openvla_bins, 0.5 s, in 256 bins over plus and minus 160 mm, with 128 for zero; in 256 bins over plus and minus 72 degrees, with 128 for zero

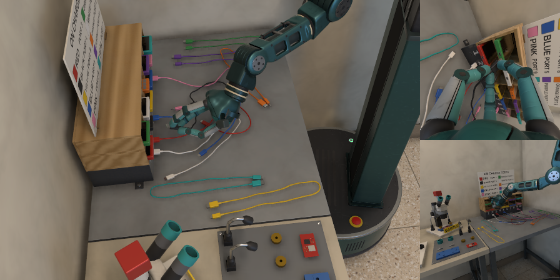R -73 -35 1186, -87 42 26, -42 -91 4, 12, tips 0 -8 153, 21 12 157, -9 5 154. Base. Camera 1058, -6 -62 -78

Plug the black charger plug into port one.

91 126 121 118 135 139 0 128 128 128 128 128 128 128 128 128 128 128 128
